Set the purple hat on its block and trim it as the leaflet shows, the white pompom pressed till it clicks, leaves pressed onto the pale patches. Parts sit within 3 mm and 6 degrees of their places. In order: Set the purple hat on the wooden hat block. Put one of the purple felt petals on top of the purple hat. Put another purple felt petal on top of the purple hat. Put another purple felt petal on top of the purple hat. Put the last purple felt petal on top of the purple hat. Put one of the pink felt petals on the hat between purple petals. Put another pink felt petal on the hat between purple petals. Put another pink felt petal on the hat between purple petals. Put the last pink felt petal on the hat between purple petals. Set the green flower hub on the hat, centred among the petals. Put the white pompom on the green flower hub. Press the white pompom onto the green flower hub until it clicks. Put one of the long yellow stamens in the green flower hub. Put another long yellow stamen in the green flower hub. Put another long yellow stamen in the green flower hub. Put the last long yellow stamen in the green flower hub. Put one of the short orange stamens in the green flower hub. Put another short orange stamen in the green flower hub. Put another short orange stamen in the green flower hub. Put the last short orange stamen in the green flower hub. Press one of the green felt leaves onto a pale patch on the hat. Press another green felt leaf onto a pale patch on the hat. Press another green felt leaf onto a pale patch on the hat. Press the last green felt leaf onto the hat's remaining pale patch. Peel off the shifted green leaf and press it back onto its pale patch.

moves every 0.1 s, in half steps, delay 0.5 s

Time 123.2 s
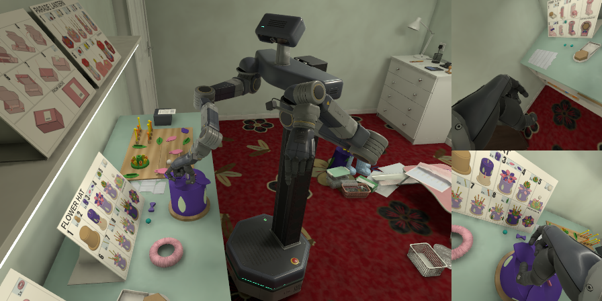C531 R458680484496599490404499526025t517520606i517575607m506544564r490542557l478541552e479621561 L548625424500600500531500595026t515482625i515425626m506456574r490460566l478461560e617622458

hold
R503500500
R505500496
R502502496
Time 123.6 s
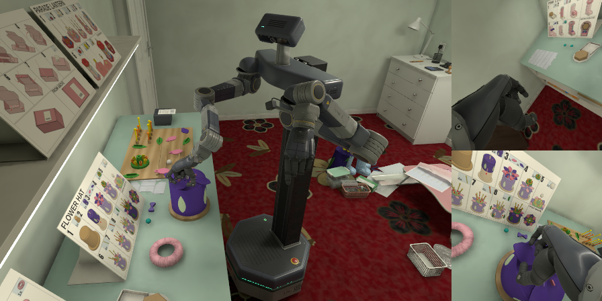C531 R458683484497599490403499525025t517520606i517575607m506544564r490542557l478541552e479623561 L547625424500600500531500595026t515482625i515425626m506456574r490460566l478461560e617622458

R500502500
R500502503
R501504504
R502504503
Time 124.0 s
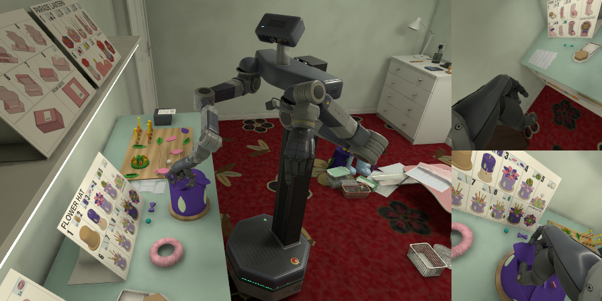C531 R457684484497599490403499525025t517520606i517575607m506544564r490542557l478541552e479623560 L547625424500600500531500595026t515482625i515425626m506456574r490460566l478461560e617622458

R502504503
R502504503
hold
R501500504
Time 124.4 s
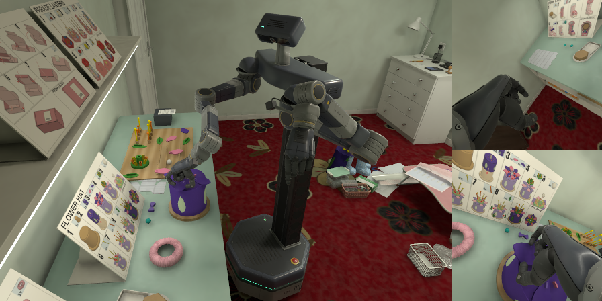C531 R457685484497599490403499525025t517520606i517575607m506544564r490542557l478541552e479624560 L548625424500600500531500595026t515482625i515425626m506456574r490460566l478461560e617622458

R501500504
Rt499503499i500496499
hold
Re504490495
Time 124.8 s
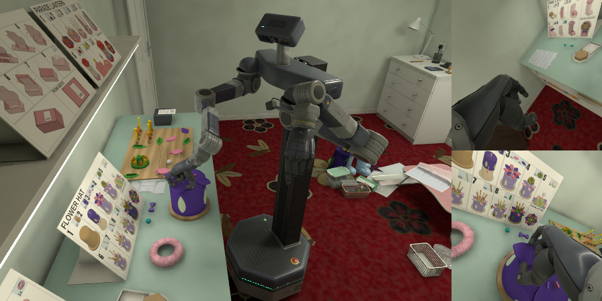C531 R457686484497599490403499525025t517520606i517575607m506544564r490542557l478541552e480624560 L548625424500600500531500595026t515482625i515425626m506456574r490460566l478461560e617622458

Re506476491
Re511468492
Re513466491
Re515456487
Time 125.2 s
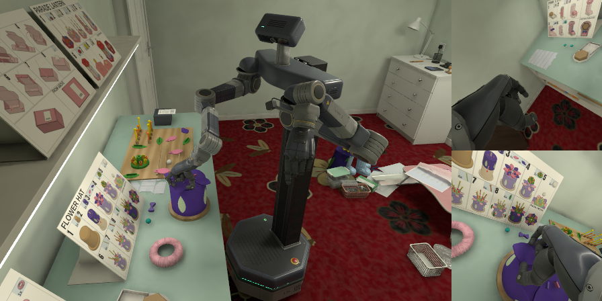C531 R457686484497599490403499525025t516520606i516575607m506544564r490542557l478541552e479624560 L548625424500600500531500595026t515482625i515425626m506456574r490460566l478461560e617622458

hold
Re507490492
hold
R501498502500500500500
